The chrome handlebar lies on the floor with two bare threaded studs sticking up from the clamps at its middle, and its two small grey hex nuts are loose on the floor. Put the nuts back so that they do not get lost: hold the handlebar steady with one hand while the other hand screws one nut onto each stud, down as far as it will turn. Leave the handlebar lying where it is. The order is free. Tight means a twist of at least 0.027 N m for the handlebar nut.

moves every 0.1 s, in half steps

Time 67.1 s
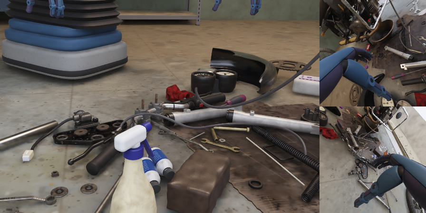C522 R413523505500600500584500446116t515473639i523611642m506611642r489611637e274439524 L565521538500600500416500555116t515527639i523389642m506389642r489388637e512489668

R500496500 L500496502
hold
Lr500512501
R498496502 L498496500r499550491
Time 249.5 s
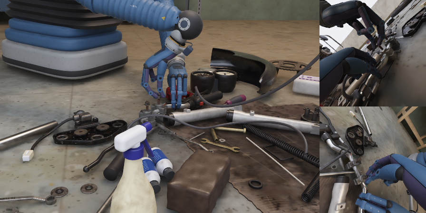C522 R503585498508600502401508508007t512530644i524553642m506552642r491536557e420499552 L517599510503590456491544589019t514473645i523438643m507441642r491464558e495493653

Rt503511500 Lt499474497
Lm499511495
hold
Lt499475498
Rt503513499
Rt503514499m500497498
Rt503512499 Lt499474497
R500498502500496500500t501505500i499497499m500499499 Lt499473497m500512495
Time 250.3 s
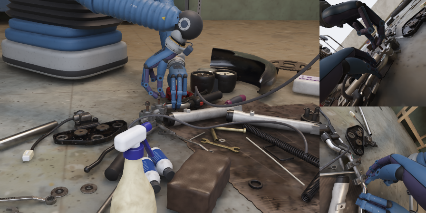C522 R503585498508600502401508508007t512530644i523553642m506552642r491536557e420499552 L517599510503590456491544589019t515473645i523438643m507441642r491464558e495493653

R500498502500492500500t500499500i500501500m500500501
R498500500500472500500m500501500
R500498500502448500500t500499500m500501500
R500498500502418500500t500499501i500501500m500502500
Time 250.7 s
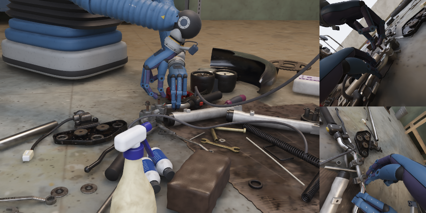C522 R503585498508600505402509481011t512529644i524555642m506553642r491536557e416500551 L517599510503590456491544589019t515473645i523438643m508441642r491464558e495493653

R500498498502394498500t500497500i500502499m500503500e427510457
R500498500503382497500t501493501i500506500m500508500r500499502
R500496500503380497500t502492500i500506500m500508500r500498506e410498436
R500496502503380497500r500498506
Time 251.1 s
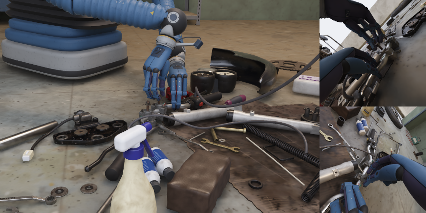C522 R503585498502599511451511414025t514521645i524561642m506561642r491534561e398501540 L517600510503590456491544589019t515473645i523438643m508441642r491464558e495493653

R500496500503380497500t501499500i500501500m500501500r500498507e414478425
R502496502503380497500r500498506
R502496500503380497500r500498506e429458420
R500496502505380495500
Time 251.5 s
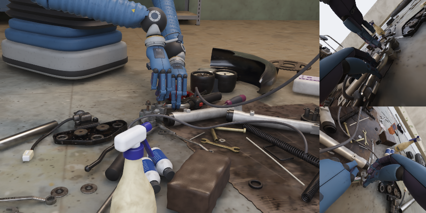C522 R503585498492599511536513408026t514521645i524562642m506561642r491532569e381495524 L517600511503590456491544589019t515473645i523438643m508441642r491464558e495493653

R500494500505380495500e457440415
R500494500505388497500
R502494498505400497500
R500496500505410497500 Lm499511495
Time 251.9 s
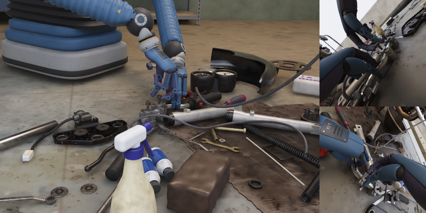C522 R503585498486599505591514461026t514521645i524561642m506561642r491531570e375482508 L517600511503590456491544589019t515474645i523438643m508441642r491464558e495493653

R502494498503422495500e522442444
R502492498503432497500
R502494500504438499500e542448458
R502494502503438497500
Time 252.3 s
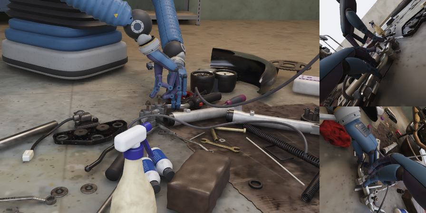C522 R503585498487599499599513511026t514521645i524561642m506561642r491531570e380470497 L517600510503590456491544589019t515473645i523438643m508441642r491464558e495493653

R502494498503438497500
R502494500504438499500
R500494502504436499500
R500494502502430500500 L496498501
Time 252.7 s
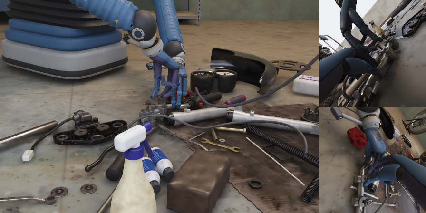C522 R503585497489599496583511554024t514521645i524561642m506559641r491531570e386466495 L517600511503590456491544589019t515473645i523438643m508441642r491464558e496493653

R499496504502420500500
R501498506502412500500m501504502e569508524
R498500509502398500500m501507502
R496502511502384500500m502508502 Lt498475497i497522491
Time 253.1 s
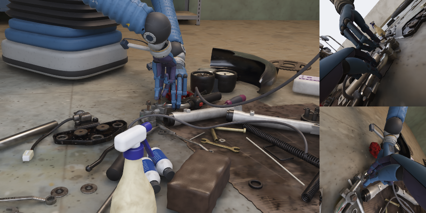C522 R503585498496600493530508595025t514521645i524561642m506561642r491531570e397467498 L517600511503589455491545589019t515473645i523438643m508441643r491464558e495494654

R498502509500378500500m501507501e610494535
R502494500500384500500m500501500e605484532
R500492498498422502500m500498500
R500494500498468502500 L496498501
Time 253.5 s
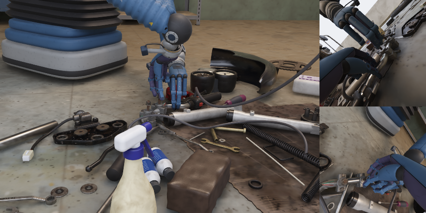C522 R503585498502600493464507593027t514520645i524561642m507563643r491531570e414465502 L517600511503590456492544589019t515474645i522438643m507441642r491464558e496493653

Rt501501499
R500496500 L496498501
Rt500501500
hold
R500496502m500498499
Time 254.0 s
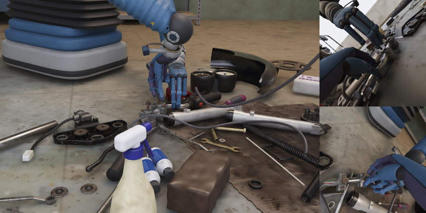C522 R503585498502600493463508593025t515521644i524561642m507562643r491531570e415465502 L517600511503590456491544589019t515474645i522438643m507441642r491464558e496493653

R500496502500502500500i500496500m500494499
R500496500500504500500i500493501
R498496500498510500500i500494500m500495500
R498496500498516500500i500495500m500496500
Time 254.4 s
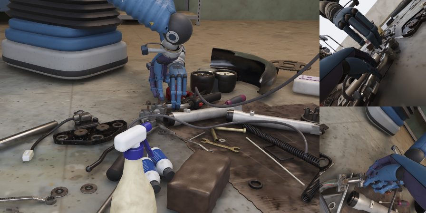C522 R503585498501600492468508595019t514521644i524555642m507555642r491531570e414465502 L517600511503590456492544589019t515474645i522438643m507441642r491464558e496493653

R500496502500530500500i500499499m500499500
R500496502498548500500t501505500i500498499m499499499
R500498500497576503500t501511500i499496498m499497498r500501497e453512490
R500498500497600503500t501517500i499493498m499494497r500500496
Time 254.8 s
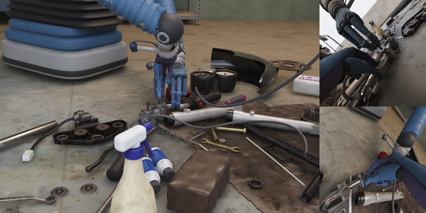C522 R503585497496599491512510599012t515525644i523552641m506552640r491532568e407466500 L517600511503590456492544589019t515474645i522438643m507441642r491464558e496494653

R500498500498608500500t501516500i499494498m500495498r500500496e423512484
R500496502498606498500t502516500i499493499m500495499r500501496
R502496502498596498500i498493498r500501496
R502498502498584500500e461500490 Lt496475497i498521491
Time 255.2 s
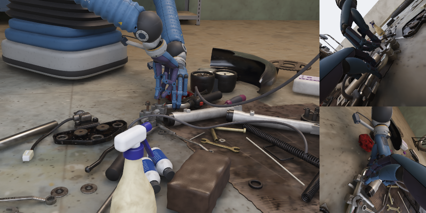C522 R503585497491599495575510565008t513528645i524551642m506551641r491533563e390467496 L517600511502590456491544589019t515473645i522438643m508441642r491464558e496492653

R501500504498572502500r500501497
R500498502498568502500t502515499r500501497e475504497 Lt498476498m499511496
R500500502498566502500
R500500502496562501500m500496498r500501497
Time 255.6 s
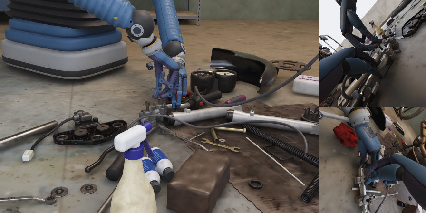C522 R503585497487599500597513522008t512528645i523551642m506551641r491534560e384466494 L517599511503590456491544589019t514474645i522438643m507441642r491464558e496493653

R498498502496560501500
R498500502498562500500 Lt498474497
R498500502498568500500r500502499
R498500502497576503500
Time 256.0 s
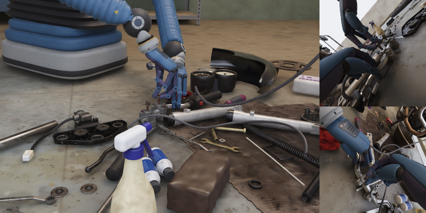C522 R503585498487599505596513474008t512529645i524551642m506552641r491536558e378472499 L517599511503590456491544589019t514474644i522438643m507441642r491464558e496493653

R498500502497580503500
R498500502497592503500
R498500500497606503500e517570578 Lt498475498i499520492
R498500500495616503500
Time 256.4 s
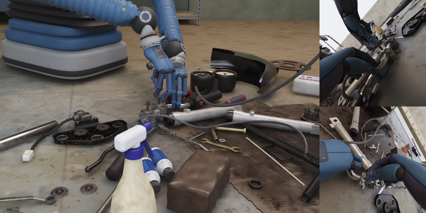C522 R503585498492599512555514418008t512529645i524551642m506552642r491536557e376486512 L517599511503590456491544589019t514474644i523438643m507441643r491464558e496493653

R498500502495618503500e554560584
R497500503495620503500 Lt498476498m499510496
R498500502495620505500e582542584 L496500501
R497500505495620505500
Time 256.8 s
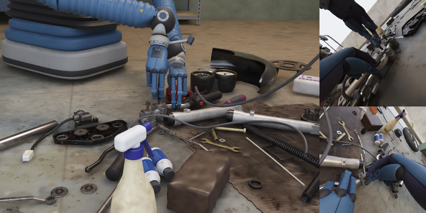C522 R503585497501599513471513405008t512529645i524551642m506552642r491536557e388497529 L517599510503590456491544589019t514474645i523438643m506441643r491464558e495493653

R499500504495620505500e599520576
R497500505497620505500
R499498504497620505500
R499500506497620507500e600490555 L494500501
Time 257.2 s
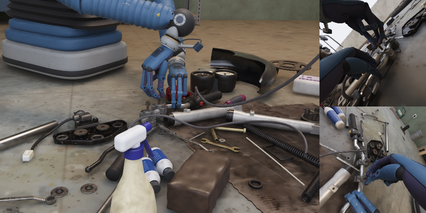C522 R503585497508599507408510462008t512529645i524551642m506552642r491536557e407500544 L517599510503590456491544589019t514474645i523438643m506441643r491464558e495493653

R499500506497616507500t504513499i498492496m500494497
R499498506497580505500
R499500506498534502500
hold
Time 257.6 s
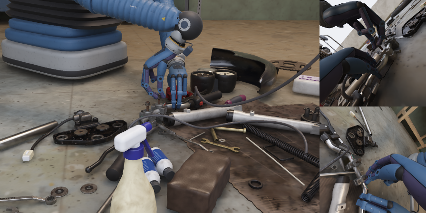C522 R503585497508600501401508509008t513529644i524552642m506551641r491536557e419498550 L517599510504590456491544589019t514474645i523438643m506441643r491464558e496494653

R501498504m500496499
hold
Rt502511500i498492497m500497499
R501498504500496500500t501504500i499497499m500499499
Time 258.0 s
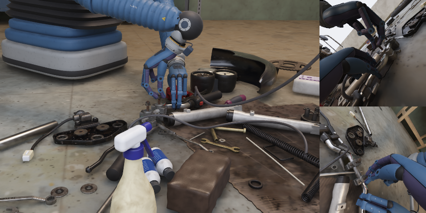C522 R503585498508600501401508508008t513529644i524552642m506552642r491536557e419498550 L517599511504590456491544589019t514474645i523438643m506441642r491464558e496494653

R500498502500490500500t500499500i499500500m500500499
R500498502502472500500i500501500m500501500
R500498502502448500500t500499500m500501500
R500498500502418500500t500499500i500500499m500502500e454504469
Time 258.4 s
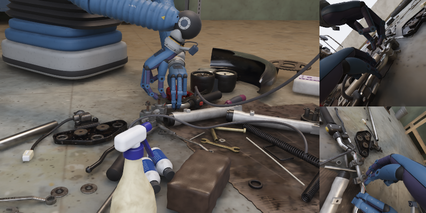C522 R503585498508600504402508480011t514527644i524555643m506553641r491536557e415499549 L517599510503590456491544589019t514474645i523438643m506441642r491464558e496494653

R500496498503394497500t500497500i500501499m500503500
R500496500503384497500t500493500i500506499m500508500r500499502e418500445
R500498502503380497500t500492500i500507500m500508500r500497507
R502498500503380497500t501495500m500505501r500496508e415484431
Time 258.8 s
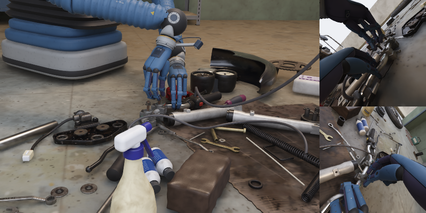C522 R503585498501599511451511413025t514520644i524560642m506561641r491534562e398499537 L517600510503590456491544589019t515474645i523438643m506442643r491464558e495493653

R502496500503380497500t501499500r500497508
R502494500503380497500t501501500r500498506e423466423
R500496502505380495500
R502496500505380495500t500501500r500500502e443450420
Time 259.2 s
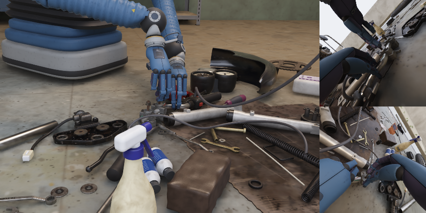C522 R503586498492599511537513408025t515521644i524561642m506561642r491531569e382493521 L517600510503590456491544589019t515474645i523438643m506442643r491464558e495493653

R502494500505382495500r500500501 L497498503
R502492500505390497500r500500501e479436425
R500494500505400497500e499436431
R502492498505410495500
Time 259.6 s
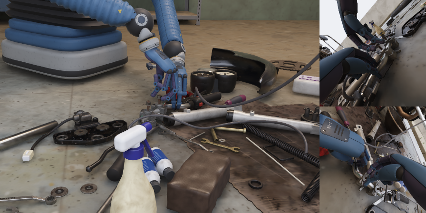C522 R503586498486599505591514462025t515521644i524561642m506561642r491531570e376480505 L517600511503590456491544589019t515474645i523438643m506442643r491464558e495493653

R502494498505422497500
R504492499503432497500
R504492499503436497500e543448464
R502494500503438497500e546452469
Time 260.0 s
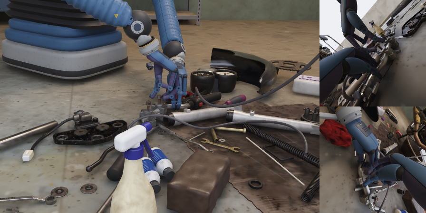C522 R503586498487599499598513512025t515521644i524561642m506561642r491531570e381468495 L517600511503590456491544589019t515474645i523438643m506442643r491464558e495493653

R503492497503440497500 L496498501
R502494502504440499500
R502494502504440499500i500501501
R500494502502434500500
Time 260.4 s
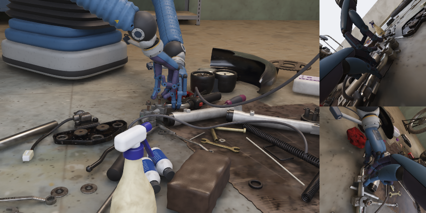C522 R503585497489599496584511553024t515521644i524561642m506559642r491531570e387464493 L517600511503590456491544589019t515474645i523438643m506442643r491464558e495493653

R499496504502424500500m501502500
R501496506502416500500e561514525
R498500509502402500500m501507502
R497504513502388500500m502508502e598504534 Lt497478498i498520492m500510495
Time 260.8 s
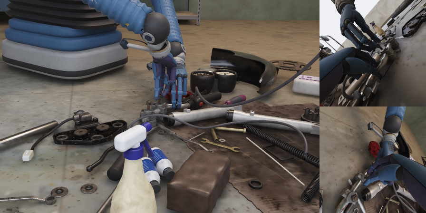C522 R503585498496600493534508594025t515521644i524562643m506560642r491531570e397466497 L517600511503589455491545589019t515474645i523438643m506441643r491464558e495494654

R500502510500380500500m501508502e609496537
R502492498498380500500m500501500e606488536
R498494500500414502500m499498500e578494530 Lt497476498i497521491
R500494500498460502500
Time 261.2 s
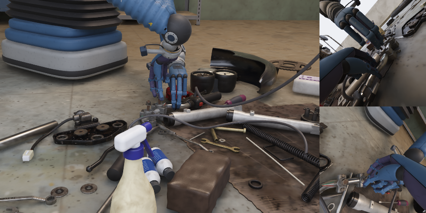C522 R503585498502600493465507594026t515521644i524562643m506563643r491531570e414464502 L517600511503590456491544589019t515474645i522438643m507442642r491464558e495493653

R500496498498490502500 Lt498475498
Lt498473497m499511495
L496498501i499522491
Lt498472497
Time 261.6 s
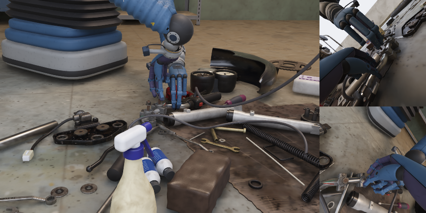C522 R503585498502600493464507593026t515521644i524562643m506562643r491531570e416464502 L517600511503590456491544589019t515474645i523438643m506442642r491464558e496493653

hold
Lt498473497i497521491
Rt500501500i500498500m500498500
R498496500498502500500t500505500i500494500m500495500
R498496500498504500500t500508500m500494500 Lt498474498
R498496502500508500500t500499500i500494499m500494499
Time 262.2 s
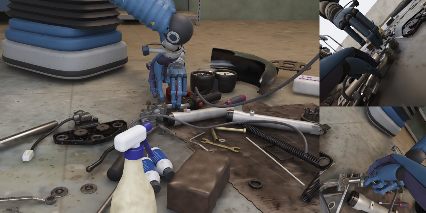C522 R503585498501600492465508593018t514524644i524557643m506558643r491531570e415463502 L517600511503590456491544589019t515474645i522438643m506442642r491464558e496493653

R500496502500516500500t500498500i500494499m500494499
R500496502500530500500t501504500i499498499m500499499 Lt498472497i498522491
R500496502498548500500t501512500i499498499m500498498r500501497 Lt498470496i498523490m500513494
R500496500496576501500t501518500i499496498m500497498r500500496e453512490
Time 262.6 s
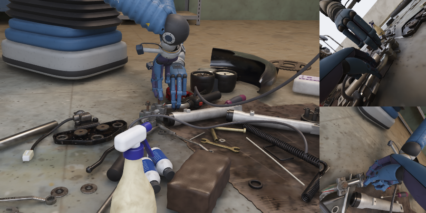C522 R503585498499600492486508599013t515525644i523553641m506553641r491531570e411465501 L517599511503590456492544589019t515474645i522438643m507442642r491464558e496493654

R500498500497602503500t501517500i499495498m500495498r500500496
R500496502498608500500t503517499i499493497m500495498r500501496e422512481 Lm499512494
R499498504498604500500i498492497r500501496
R500498502498596500500m500497499
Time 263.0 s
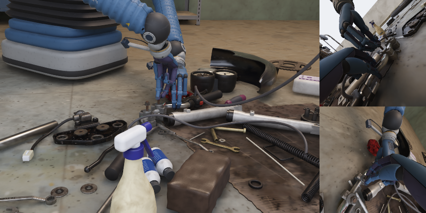C522 R503585497492599493556511582007t513529644i524553642m507549640r491533564e395466496 L518599511502590456490544589019t515473645i522438643m507441642r491464558e496493653

R501498504498586500500t504516499i498489496m499496498r500501497e460496486 Lt498473497i498522491
R501498504498574500500i498487496m500499501r500501497
R501498504498568500500i498489496m500500501r500501497e470512503
R499500504498566502500t505515500i497491497r500501497e465532518
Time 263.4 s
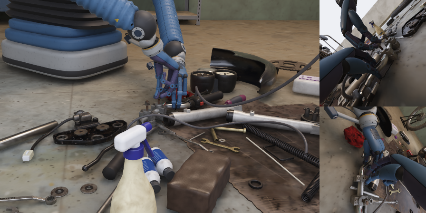C522 R503585497488599498592512538005t512529644i525551642m506546639r491534560e386465494 L517599511503590456491544589019t514474645i523438643m507441642r491464558e496493653

R499500504498566500500t506513500i497493497m500502501
R501500504496564501500t506511500m500503502r500502498
R501500504496564501500t506511500
R501500504498570500500t506513500i498490496m500502501
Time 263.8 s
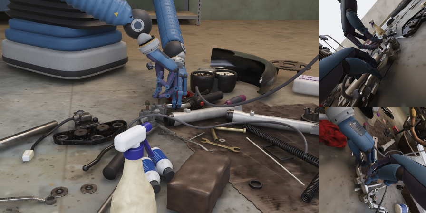C522 R503585497487599503599514492006t513528644i524552642m506547640r491536557e379471498 L518599511503590456491544589019t514474645i523438643m507441642r491464558e496493653

R500500502496578501500t506515500m500501501
R501500504497584503500t505516499i498490496
R501500504497596503500t505517499i497489496m501500500
R500500502494608501500t505518498i497489495m500499499e520570582
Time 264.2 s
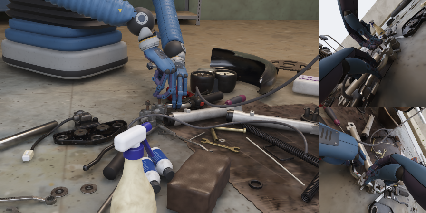C522 R503585498489599510575515435006t514529644i524552642m506548640r491536557e375484510 L518600511504590456491544589019t514474645i523438643m507441642r491464558e496493653

R498500502493616504500t505517499
R500500502495618503500t505515499i498490496m500500501e560558587 Lt500472498m500512495
R498502502495620503500t505513500i498491496m500501501
R498502502495620505500t505512500e586540583
